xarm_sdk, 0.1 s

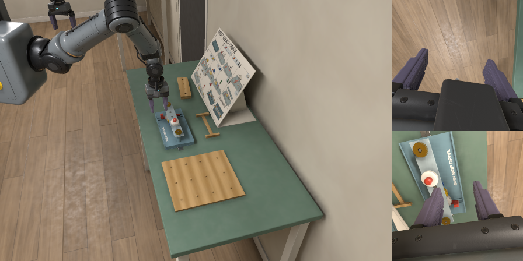R 198 -553 182, 0 -1 -100, -45 89 -1, 50. L 530 20 372, 0 0 -100, 0 -100 0, 94. Base. Camera -937 -936 1067, 75 14 -65, 18 -98 0
right.set_servo_cartesian([198.0, -553.2, 182.1, -179.6, -0.2, -153.2])
right.set_gripper_position(448)
left.set_servo_cartesian([529.5, 19.6, 371.8, 180.0, 0.0, 0.0])
left.set_gripper_position(850)
base.move(0.0, 0.0, 0.0)

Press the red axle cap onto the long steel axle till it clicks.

finish()
